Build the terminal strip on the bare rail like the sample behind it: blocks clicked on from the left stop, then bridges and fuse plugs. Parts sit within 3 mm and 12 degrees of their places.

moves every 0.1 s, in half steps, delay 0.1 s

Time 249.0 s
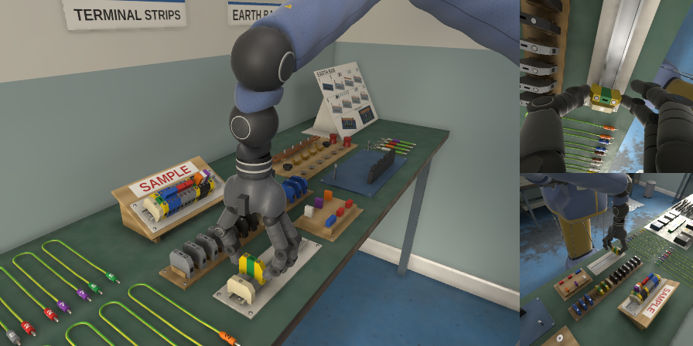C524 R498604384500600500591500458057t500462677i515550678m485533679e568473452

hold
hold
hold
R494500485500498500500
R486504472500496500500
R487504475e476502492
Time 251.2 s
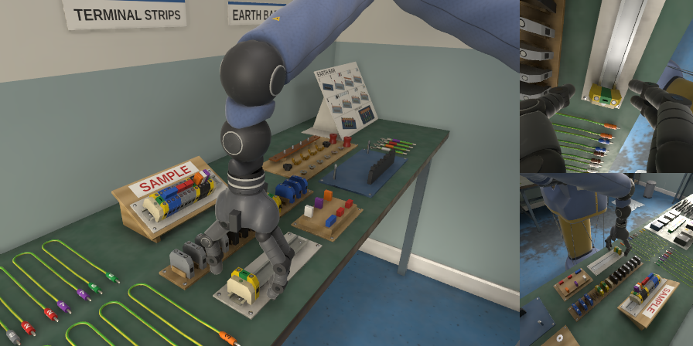C524 R495608379500600500592500460090t500438676i515547678m485554678e561475450

Rt500506500m500496500
hold
hold
hold
R496472502t500503500i500499500m500499500
R488448506t500505500i500496500m500496500
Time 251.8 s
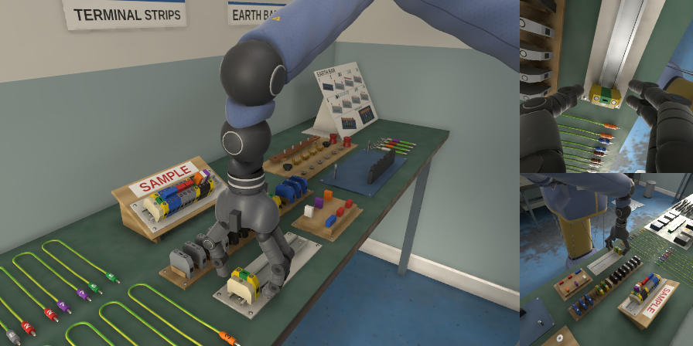C524 R495608379500600500592500460075t500450677i515547678m485547678e561475450

R473448515500502500500t500502500i500499500m500499500
R460466525e506484495
R459490527500502500500
R470510520
R484522511
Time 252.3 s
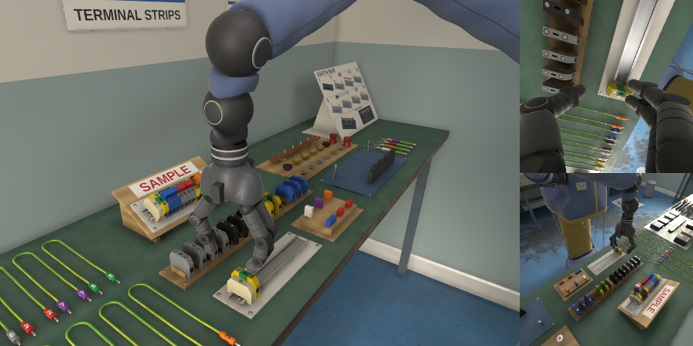C524 R487599384500600499591500459070t500453677i515545678m485545678e563469449

R496524502502502501500
R498528499
R498534499m500501502
R498532499
R500530500m500499504
